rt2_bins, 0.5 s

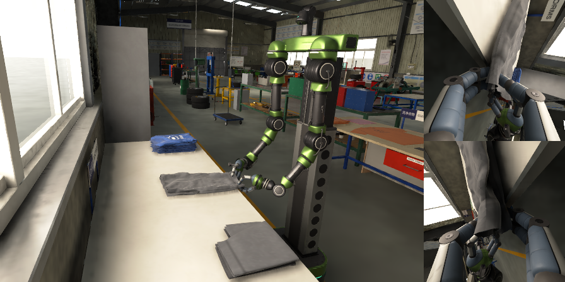R 408 -66 19, 66 64 -39, -28 -26 -92, 24, tips 0 -21 146, 12 20 147, -12 20 147. L 408 50 18, 67 -64 -38, 28 -26 92, 5, tips 0 10 142, 12 -12 145, -12 -12 145. Base. Camera 1069 1465 746, -30 -91 -28, -95 31 3

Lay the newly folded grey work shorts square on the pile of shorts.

0 127 128 128 128 128 128 225 128 132 128 128 125 128 128 125 128 128 128 128 128 128 128 220 128 134 130 128 123 129 128 124 129 128 128 128
